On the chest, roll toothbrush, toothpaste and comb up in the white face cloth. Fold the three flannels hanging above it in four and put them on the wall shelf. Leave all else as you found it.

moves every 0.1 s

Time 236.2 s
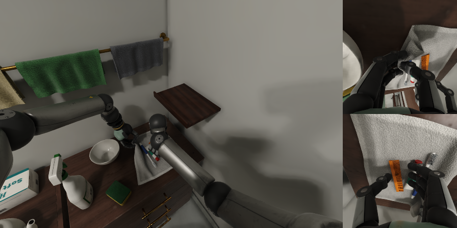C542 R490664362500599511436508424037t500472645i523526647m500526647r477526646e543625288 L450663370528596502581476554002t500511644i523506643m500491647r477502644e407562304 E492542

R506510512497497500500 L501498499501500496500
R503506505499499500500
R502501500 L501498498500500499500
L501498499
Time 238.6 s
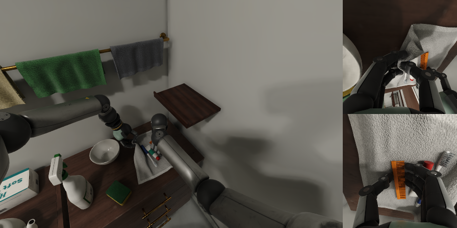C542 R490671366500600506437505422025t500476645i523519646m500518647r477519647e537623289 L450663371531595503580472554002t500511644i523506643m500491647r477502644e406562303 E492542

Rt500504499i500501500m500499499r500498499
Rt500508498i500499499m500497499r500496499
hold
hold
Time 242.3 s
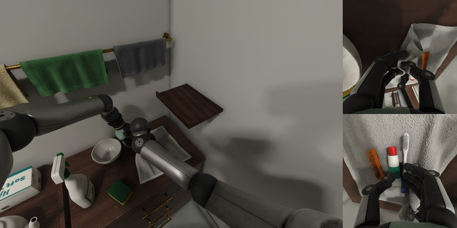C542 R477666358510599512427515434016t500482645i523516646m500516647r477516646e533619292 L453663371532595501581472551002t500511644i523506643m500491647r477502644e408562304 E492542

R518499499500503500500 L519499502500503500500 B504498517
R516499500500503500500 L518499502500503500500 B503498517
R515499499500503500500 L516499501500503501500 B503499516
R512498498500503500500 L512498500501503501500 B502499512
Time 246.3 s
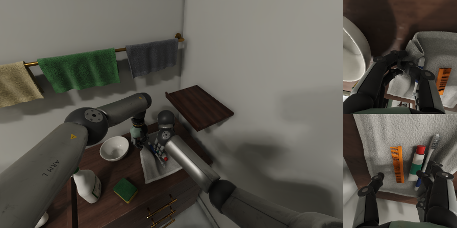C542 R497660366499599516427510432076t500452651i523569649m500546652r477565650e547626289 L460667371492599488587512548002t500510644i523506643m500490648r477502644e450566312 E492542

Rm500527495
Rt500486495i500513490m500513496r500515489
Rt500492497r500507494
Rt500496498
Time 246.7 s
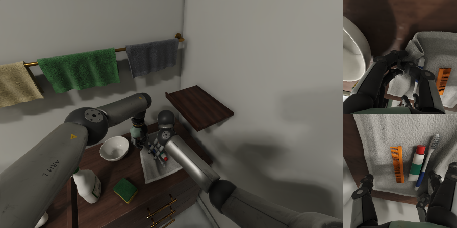C542 R497660366499599516427510432126t500427646i523601630m500573647r477602630e547626289 L460667371492599488587512548002t500510644i523506643m500490648r477502644e450566312 E492542

Rt500501499m500497500
R500500499t500506499i500501499m500493500
R501501500t500509500m500490500
R501501500500500501500t500510500m500490500
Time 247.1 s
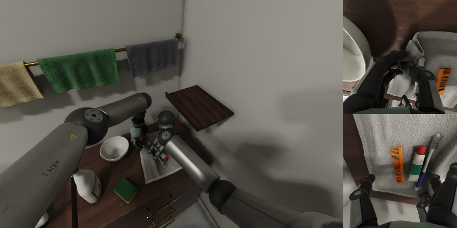C542 R498661366499599516427510432113t500434645i523602629m500564647r477603629e547626289 L460667371492599488587512548002t500510644i523506643m500490648r477502644e450566312 E492542

R501501500t500509500m500490500
R500501501500500501500t500507500m500490500
R501501501499500501500t500506500m500489500
R501502501t500506500m500489500
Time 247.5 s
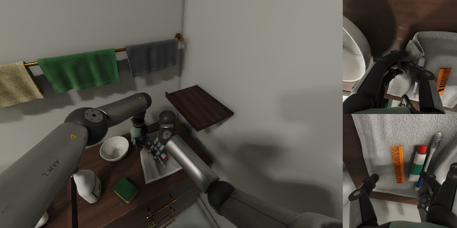C542 R498662367497599515427508432092t500442646i523603629m500551647r477603629e546626288 L460667371492599488587512548002t500510644i523506643m500490648r477502644e450566312 E492542

R501503501500500501500t500507499m500489497
R501503501500500502500t500507499m500489492
R501503500t500508499m500489488
R501503500499500501500t500508498m500490487
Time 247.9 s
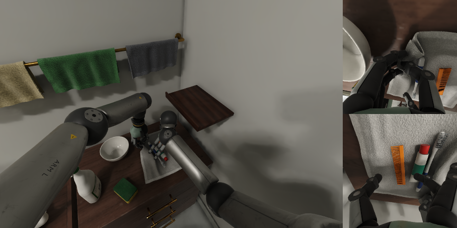C542 R498664368495599514427506432068t500450645i523603629m500536637r477603629e545626287 L460667371492599488587512548002t500510644i523506643m500490648r477502644e450566312 E492542

R501504501499500501500t500509495m500490491
R501504501499500501500t500509492m500496496
R501504500499500502500t500509489m500497499
R500504500t500510488m500497500
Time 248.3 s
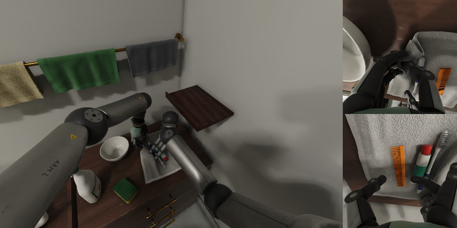C542 R498666369493599512427503432049t500462636i523603629m500529631r477603629e543626286 L460667371492599488587512548002t500510644i523506643m500490648r477502644e450566312 E492542

R500504500500500501500t500510491
R501503500t500506498m500496498r500499501
R501503500499500501500t500505502i500496503m500486494r500496504
R501503500t500497501i500500499m500499500r500500501
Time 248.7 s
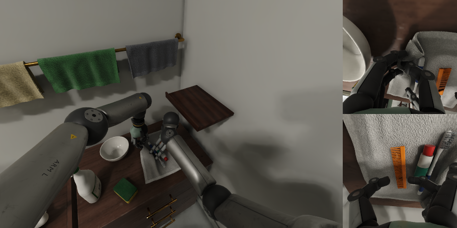C542 R498668369491599511427501432032t500470631i523600631m500520628r477601630e541627285 L460667371492599488587512548002t500510644i523506643m500490648r477502644e450566312 E492542

R500503500t500499499i500501499m500503502
R500502499t500503498m500504502
R500502499500500501500t500503499m500503501r500501499
R500501499499500501500r500502498
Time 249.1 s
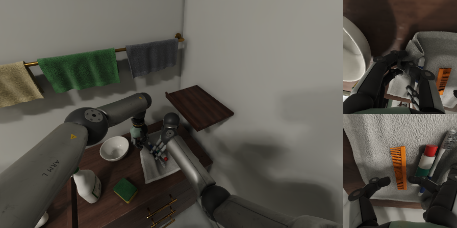C542 R498669369490599511427500432036t500471629i523603629m500525630r477601631e541627285 L460667371492599488587512548002t500510644i523506643m500490648r477502644e450566312 E492542

R500501499
R501501499
hold
hold
hold
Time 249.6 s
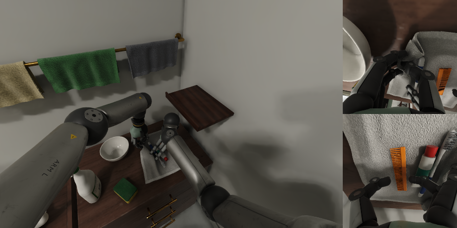C542 R498670369490599510427500432036t500472629i523603629m500526630r477601631e540627285 L460667371492599488587512548002t500510644i523506643m500490648r477502644e450566312 E492542

R499496497501501498500
R498493494502501497500
R497489492502502496500
R495486489502503496500
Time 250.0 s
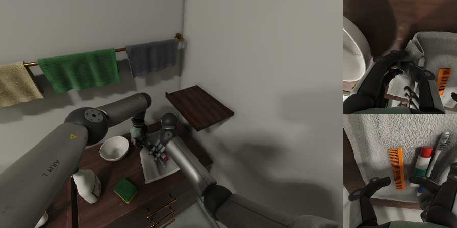C542 R498667367495599513426504433036t500472629i523603629m500526631r477601631e543627286 L460667371492599488587512548002t500510644i523506643m500490648r477502644e450566312 E492542

R494486487501504497500
R493487486499505499500
R492488486498506500500e502495509
R492490486498506500500
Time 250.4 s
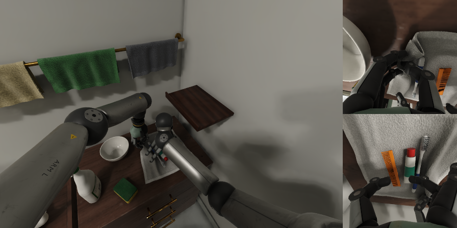C542 R494662362498599512421506439036t500472629i523603629m500526631r477601631e547626289 L460667371492599488587512548002t500510644i523506643m500490648r477502644e450566312 E492542

R493492489498504500500
R495494492498503500500
R498497495
hold
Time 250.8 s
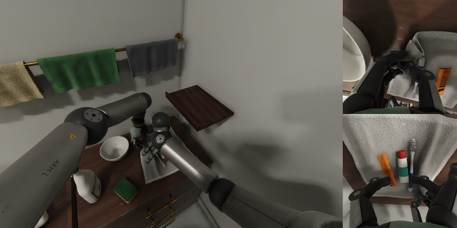C542 R492660358499599510418505443036t500472629i523603629m500526631r477601631e547625290 L460667371492599488587512548002t500510644i523506643m500490648r477502644e450566312 E492542

hold
R500499499
Rm500501500
Rt500495506i500496504m500506506r500498501
Rt500482514i500487510m500521514r500489508
Rt500466517i500478515m500536516r500485511
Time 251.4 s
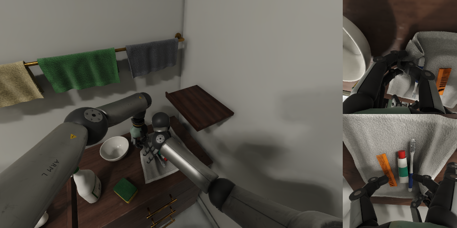C542 R492660358499599510418505443061t500462639i523595635m500540641r477592638e547625290 L460667371492599488587512548002t500510644i523506643m500490648r477502644e450566312 E492542

Rt500461510i500479513m500539509r500483510
Ri500483508r500489505
Rt500482498i500490504m500512499r500494502
Rr500500499
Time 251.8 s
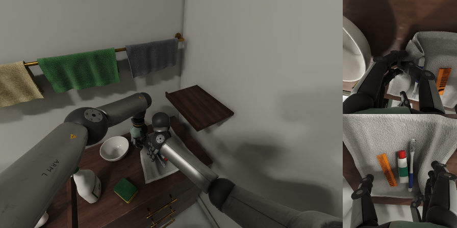C542 R492660358499599510418505443126t500427645i523575646m500573647r477574649e547625290 L460667371492599488587512548002t500510644i523506643m500490648r477502644e450566312 E492542

Rr500503497
Rt500502500i500497501m500498500r500499498
Rt500506500i500494500m500494500r500496498
R500500499t500509500i500491500m500492500r500492498
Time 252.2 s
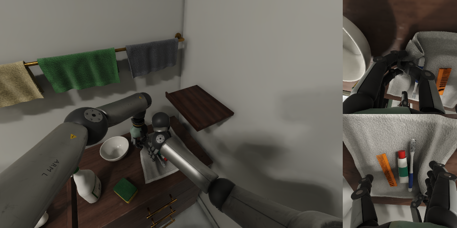C542 R492660358499599510418505443122t500429645i523570647m500569647r477568648e547625290 L460667371492599488587512548002t500510644i523506643m500490648r477502644e450566312 E492542

Rt500510500i500490500m500490500r500492498
R500500498t500510500i500490500m500490500r500492499
R500500498t500508500i500490500m500490500r500491499
R500500498t500506500i500489500m500490500r500491500
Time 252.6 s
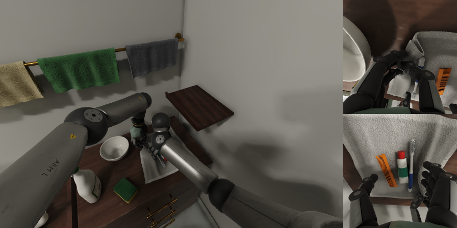C542 R492660358499599510418505443099t500440646i523557647m500557647r477557647e547625290 L460667371492599488587512548002t500510644i523506643m500490648r477502644e450566312 E492542

R500500498499501500500t500506500i500489500m500489500r500490500
R500501498t500506500i500489500m500489500r500489500
Rt500507499i500489500m500489500r500489500
R499501499t500508499i500489500m500489500r500489500
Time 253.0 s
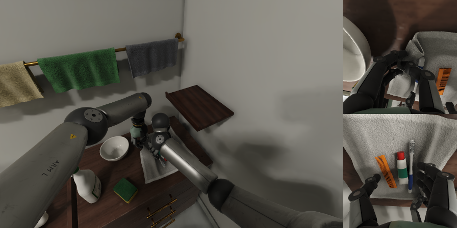C542 R492661358499600509418505444079t500447645i523544647m500544647r477545647e547625290 L460667371492599488587512548002t500510644i523506643m500490648r477502644e450566312 E492542

R499501498t500509500i500488500m500489500r500489500
R500501498499500500500t500509500i500488500m500488500r500489500
R500501498t500510500i500489500m500489500r500488500
Rt500510500i500495500m500495500r500495500
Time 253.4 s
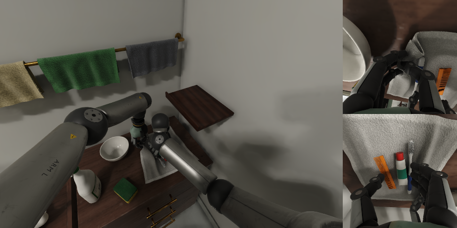C542 R492662357499600508418504444056t500457645i523530647m500530647r477532647e546625289 L460667371492599488587512548002t500510644i523506643m500490648r477502644e450566312 E492542

R500501498t500510500i500496500m500496500r500495500
R500501498t500510500r500497500
R500501498499501500500t500504500i500499500r500499500
R500501498t500508499i500495499m500495499r500494499
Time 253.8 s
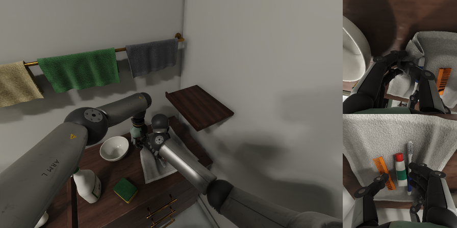C542 R492663357499600507417503444045t500465645i523528647m500528647r477529647e546625289 L460667371492599488587512548002t500510644i523506643m500490648r477502644e450566312 E492542

R500501499t500502500i500499500m500499500r500499500
R500501499t500504500
R500500498t500508498i500497499m500497499r500497499
R500500498t500503500i500501500m500501500r500501500
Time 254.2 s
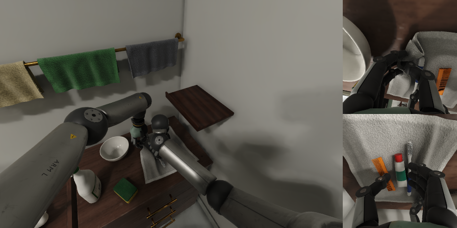C542 R491663357499600507417503444036t500471644i523525646m500525646r477526646e545625289 L460667371492599488587512548002t500510644i523506643m500490648r477502644e450566312 E492542

Rr500501500
R500500499499500499500
hold
R499500499500500500500
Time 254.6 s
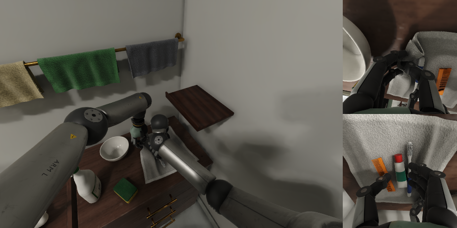C542 R491664357500600506417504444038t500471645i523527647m500527647r477527647e545625289 L460667371492599488587512548002t500510644i523506643m500490648r477502644e450566312 E492542

R500500498
hold
hold
hold
R501500500500499500500
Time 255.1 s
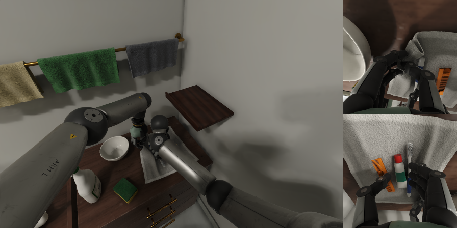C542 R491664356500600506417504444038t500471645i523527647m500527647r477527647e545625289 L460667371492599488587512548002t500510644i523506643m500490648r477502644e450566312 E492542

R501502500499498499500
R502504500499498499500
R502505501499497499500
R502506501
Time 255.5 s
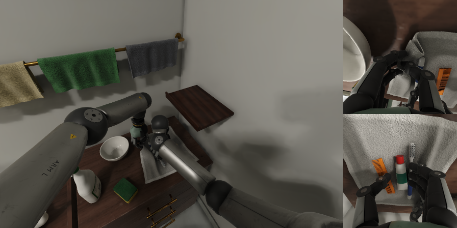C542 R492666357501600505419504441038t500471645i523527647m500527647r477527647e544625289 L460667371492599488587512548002t500510644i523506643m500490648r477502644e450566312 E492542

R501506500500499499500
R501507499
R500507499
R498505497
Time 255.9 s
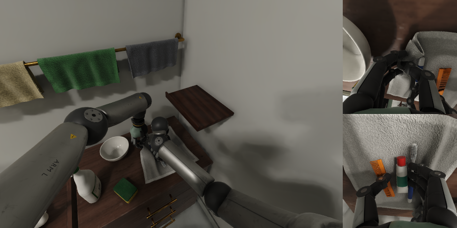C542 R492669357502600505420504441038t500471645i523527647m500527647r477526646e543626288 L460667371492599488587512548002t500510644i523506643m500490648r477502644e450566312 E492542

R497504496
R497505496r500503501
R497505496m500503501r500505502
Rm500504501r500506502
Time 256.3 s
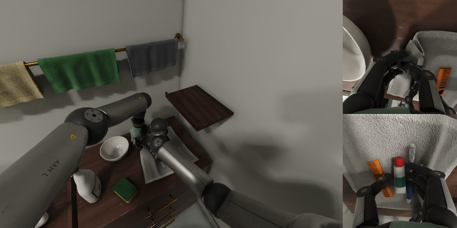C542 R491669357501600505420504441036t500471645i523526646m500524646r477523645e542626287 L460667371492599488587512548002t500510644i523506643m500490648r477502644e450566312 E492542

Ri500503500m500505501r500507502
Ri500503501r500508503
Rm500506502r500509503
Ri500503501m500506502r500510503
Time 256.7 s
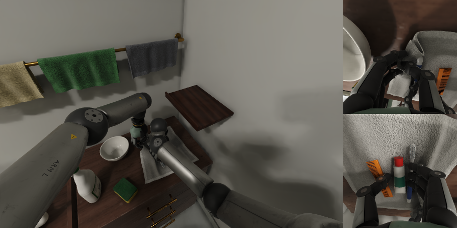C542 R490669357501600505420504441037t500471645i523526646m500525646r477524645e542626287 L460667371492599488587512548002t500510644i523506643m500490648r477502644e450566312 E492542

Ri500503501m500506502r500510503
Rm500506502r500510503
Rm500506501r500510503
Rm500506501
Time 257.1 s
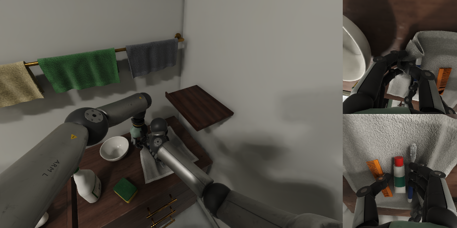C542 R490669357501600505420504441038t500471645i523528647m500527647r477526646e542626287 L460667371492599488587512548002t500510644i523506643m500490648r477502644e450566312 E492542

Rr500510502
Ri500500499r500510502
Ri500499500
Ri500499500
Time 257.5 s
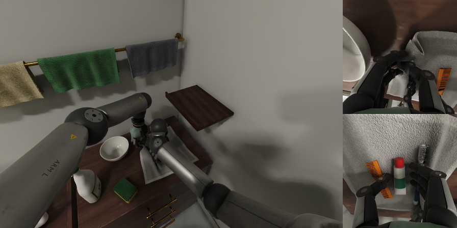C542 R491670356501600505420504441042t500471645i523528647m500531647r477533648e542626286 L460667371492599488587512548002t500510644i523506643m500490648r477502644e450566312 E492542

Ri500499500m500499500r500499500
Rm500498499r500497499
Rm500497499r500496499
Rr500496499
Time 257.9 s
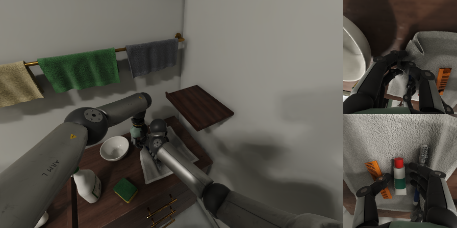C542 R491670356502600505420504441041t500471645i523527647m500530647r477532648e542626287 L460667371492599488587512548002t500510644i523506643m500490648r477502644e450566312 E492542

Rm500498500r500496499
Rm500498500
Rm500498500r500497499
Rr500499500
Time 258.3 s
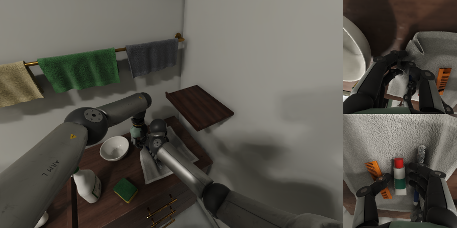C542 R491670356502600505420504441039t500471645i523527646m500528647r477528647e542626287 L460667371492599488587512548002t500510644i523506643m500490648r477502644e450566312 E492542

hold
R500499499t500502500i500498500m500498500r500498500
R501498500499499501500t500505500i500495500m500495500r500495500
R502496500498499502500t500505500r500495500
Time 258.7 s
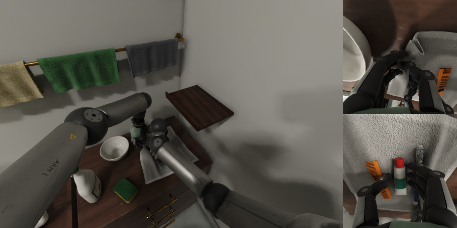C542 R491670356501600503420503440033t500473645i523525646m500524647r477525647e542626287 L460667371492599488587512548002t500510644i523506643m500490648r477502644e450566312 E492542

R503495500498500502500t500501500i500500501m500499500r500499500
R502496500499500502500t500504499i500498500m500498500r500498500
Rt500502500
R501500499t500503500m500499500
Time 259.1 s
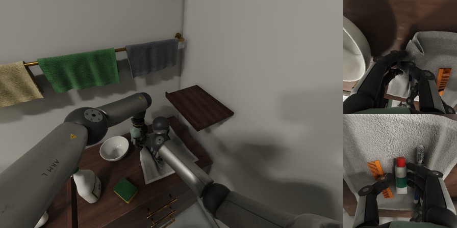C542 R491669357499600502420500440028t500476645i523523647m500522646r477523647e542626286 L460667371492599488587512548002t500510644i523506643m500490648r477502644e450566312 E492542

Rt500505499i500497499m500497499r500497499
R501501499t500500501i500499500m500499500r500499500
Rt500499500
hold
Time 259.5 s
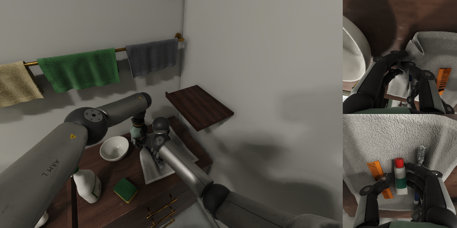C542 R492670357499600502420500440026t500478645i523521647m500521646r477522646e542626286 L460667371492599488587512548002t500510644i523506643m500490648r477502644e450566312 E492542

R500500499
hold
hold
R501499499
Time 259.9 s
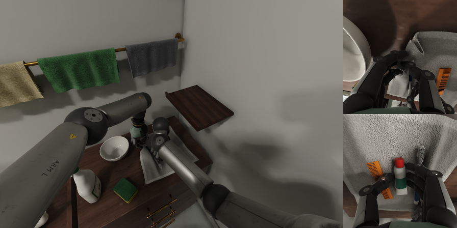C542 R492670357499600502420500440027t500477645i523522647m500521646r477522646e542626286 L460667371492599488587512548002t500510644i523506643m500490648r477502644e450566312 E492542

Rt500503500i500496500m500497500r500496500
Rt500504500i500495500m500495500r500495500
Rt500504500i500495500r500495500
Rt500501500i500499500m500499500r500499500
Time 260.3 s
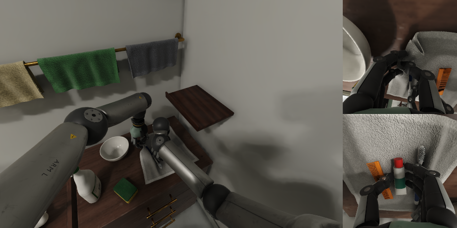C542 R492670357499600502420500440022t500478645i523518647m500519647r477519647e542626286 L460667371492599488587512548002t500510644i523506643m500490648r477502644e450566312 E492542

Rt500506498i500497499m500497499r500497499
Rt500507498
hold
Rr500497499
hold
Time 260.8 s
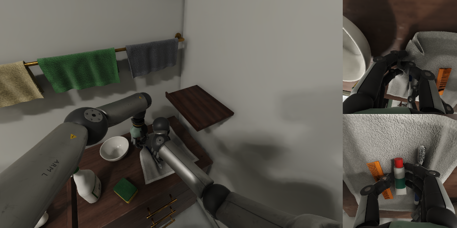C542 R492670357499600502420500440020t500480645i523518647m500518647r477518647e542626286 L460667371492599488587512548002t500510644i523506643m500490648r477502644e450566312 E492542

Ri500497499
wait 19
R500496499500500499500
R501493499
R503491501502500498500
R505490502503499496500
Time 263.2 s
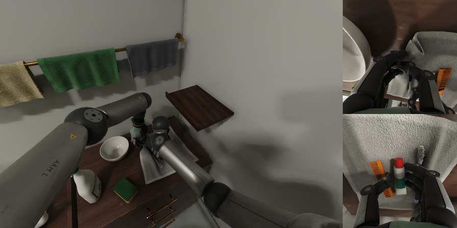C542 R492668357501600503420502440020t500480645i523518647m500518647r477518647e543626287 L460667371492599488587512548002t500510644i523506643m500490648r477502644e450566312 E492542

R508492504503497496500
R511496506503496497500
R512498506502496497500
R512498506502496498500
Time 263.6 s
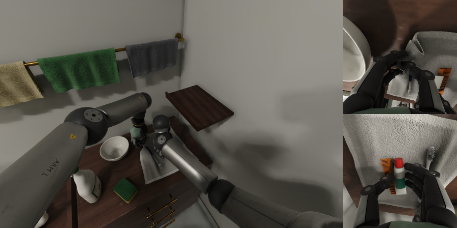C542 R497666360506600507424509436020t500480645i523518647m500518647r477518647e547625290 L460667371492599488587512548002t500510644i523506643m500490648r477502644e450566312 E492542

R511499507501495499500
R511500507500496500500
R511501507500497500500
R509503506500497500500
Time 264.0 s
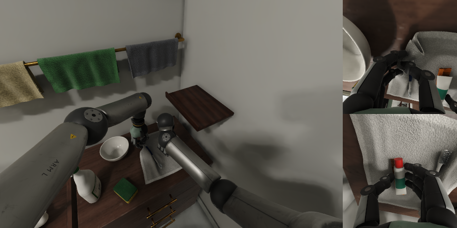C542 R501666363506599508428510432020t500480645i523518647m500518647r477518647e549626289 L460667371492599488587512548002t500510644i523506643m500490648r477502644e450566312 E492542

R506505503499498501500
R502505500499500502500
hold
hold
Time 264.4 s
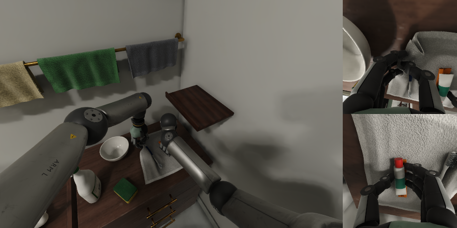C542 R503668364504600507428508431020t500480645i523518647m500518647r477518647e548626288 L460667371492599488587512548002t500510644i523506643m500490648r477502644e450566312 E492542

hold
hold
R500500499499500501500
hold
